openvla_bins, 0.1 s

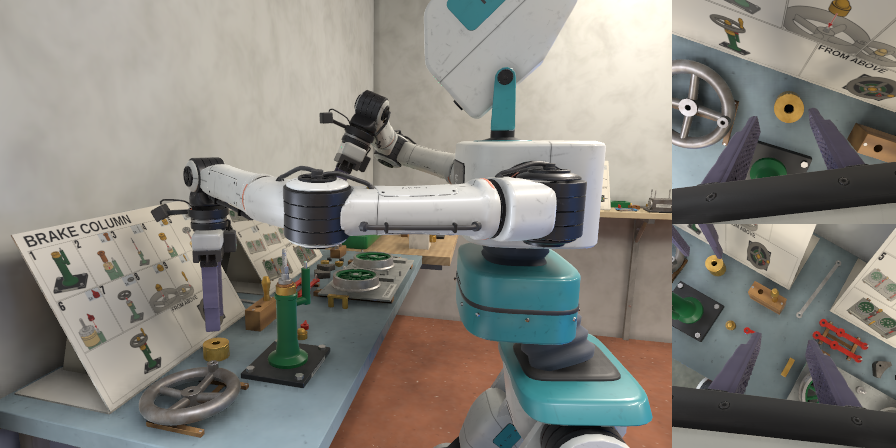R -31 -25 1050, -42 90 12, -8 -17 98, 60. L -223 170 851, 1 99 17, -17 -16 97, 66. Camera 1219, -1 -98 -18

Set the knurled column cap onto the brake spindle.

130 125 136 128 131 128 120 128 129 128 128 128 128 131
